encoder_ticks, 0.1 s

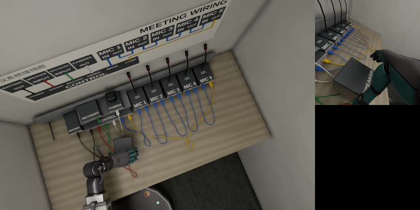R joints 14 87 12 -37 -80 101, 551 -235 199, 20 -4 -98, -27 -96 -1, 93, tips 14 -23 115, 21 117 111, 4 118 115, -12 118 111, -29 113 89. Torso joints 699. Base. Camera 497 -411 1404, 17 -7 -98, -42 -91 0
2202,3038,12,1622,1142,3197,93,14,-23,115,21,117,111,4,118,115,-12,118,111,-29,113,89,699,0,0,2048

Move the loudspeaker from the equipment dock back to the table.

2204,3047,12,1623,1136,3190,93,15,-21,116,21,114,113,4,116,117,-12,116,113,-29,110,91,699,0,0,2048
